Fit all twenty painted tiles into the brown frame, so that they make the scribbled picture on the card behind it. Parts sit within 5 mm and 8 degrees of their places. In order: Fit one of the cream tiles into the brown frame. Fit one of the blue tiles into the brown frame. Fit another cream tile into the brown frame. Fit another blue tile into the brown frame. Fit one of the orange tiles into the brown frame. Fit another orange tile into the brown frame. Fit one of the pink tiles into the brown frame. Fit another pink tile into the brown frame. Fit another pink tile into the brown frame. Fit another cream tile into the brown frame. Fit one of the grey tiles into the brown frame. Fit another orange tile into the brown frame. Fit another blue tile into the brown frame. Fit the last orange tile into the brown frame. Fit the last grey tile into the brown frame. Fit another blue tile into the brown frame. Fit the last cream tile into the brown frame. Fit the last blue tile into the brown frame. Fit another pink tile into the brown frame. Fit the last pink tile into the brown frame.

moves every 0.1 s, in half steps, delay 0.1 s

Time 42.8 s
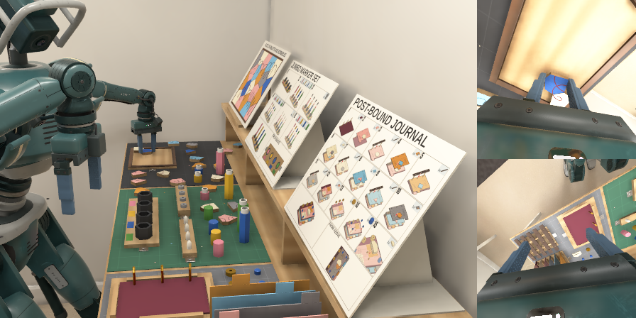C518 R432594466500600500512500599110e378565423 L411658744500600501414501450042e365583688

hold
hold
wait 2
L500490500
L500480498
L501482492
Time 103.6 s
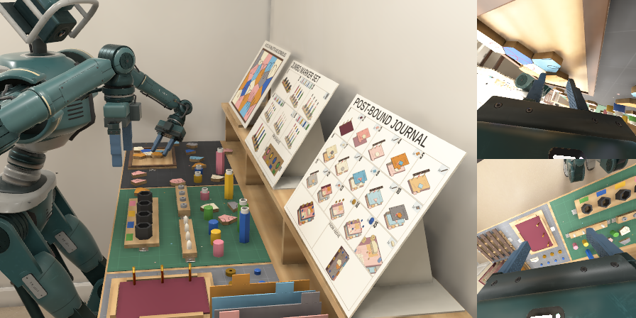C518 R437594528500600500498500600110e389565478 L424656733463569438592516463041e387576743

L500500500500500500510
L500500500500500500508
hold
hold
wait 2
L500490500
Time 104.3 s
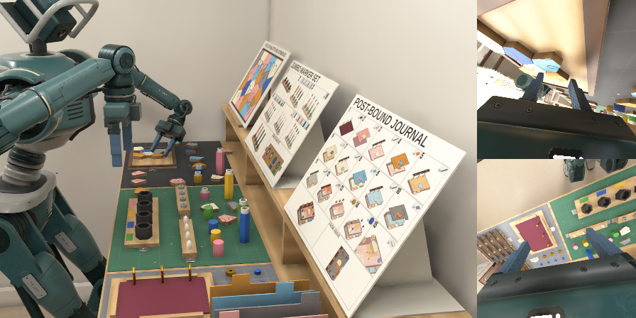C518 R437594528500600500498500600110e389565478 L424656733463569438592516463049e387576743

L500482498500500500508
L503480492502502498500
L506484481507508495500
L513492461511516491500
L521498444516522488500
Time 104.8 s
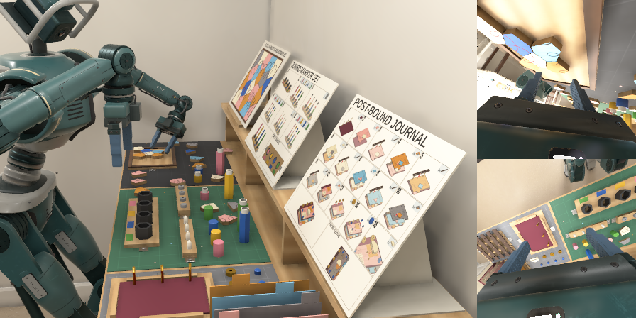C518 R437594528500600500498500600110e389565478 L425652730462572443590515460057e384575744

L524502436518526484500
L524504434516526484500
L524502432516526482500
L526502433514526482500
L526502435514526482500
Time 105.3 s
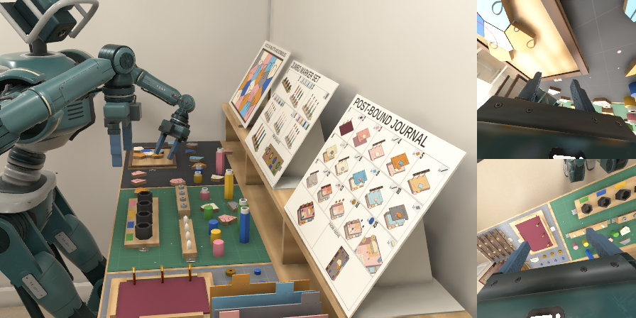C518 R437594528500600500498500600110e389565478 L432652712463586465580511441057e385573743

L526502435513528479500
L526502433511528479500e542490489
L526500433511528479500
L526500433511528479500
L527502431509526479500
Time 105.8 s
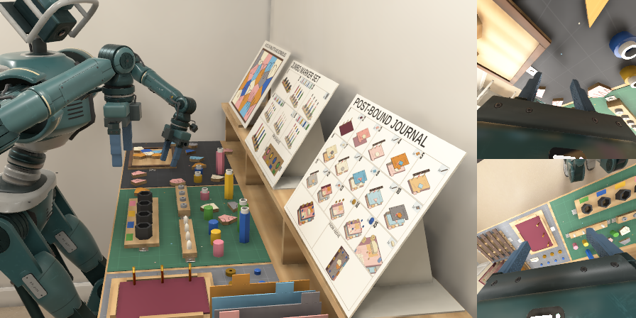C518 R437594528500600500498500600110e388564478 L439652694474595486563506422057e395571741

L527500429509528477500
L529500429507528477500
L529500429507528477500e556492467
L527500431505528478500e557490463
L521498446502522482500e542494469
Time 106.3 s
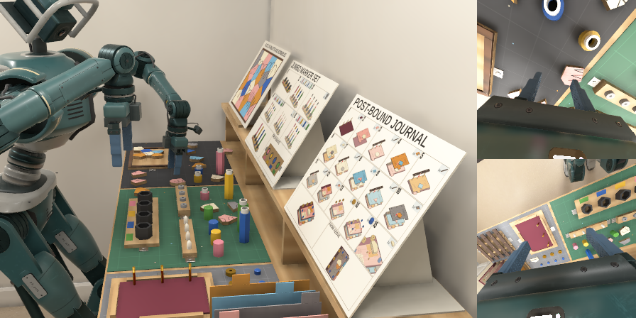C518 R437594528500600500498500600110e388564478 L447653674493600498540502409057e410570733

L513500463501514488500e527500479
L506500481501508494500e513504490
L503500494500502498500e502500500
hold
L500500502
